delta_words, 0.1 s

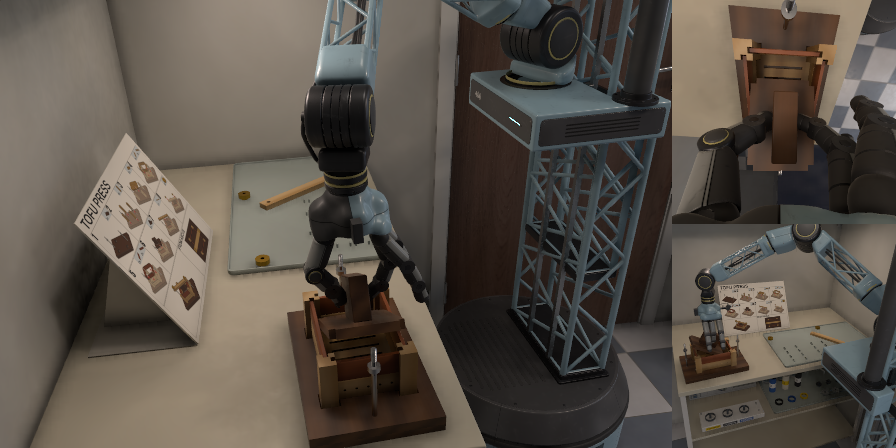R 6 523 749, 4 100 1, 98 -4 18, 21, tips 0 -24 175, 30 95 176, 0 20 177, -30 95 176. Camera 687, -2 48 88, 100 4 0

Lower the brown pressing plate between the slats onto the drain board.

R up 28 tipaway 0 close 15t500523491i500500500m500468484r500500500
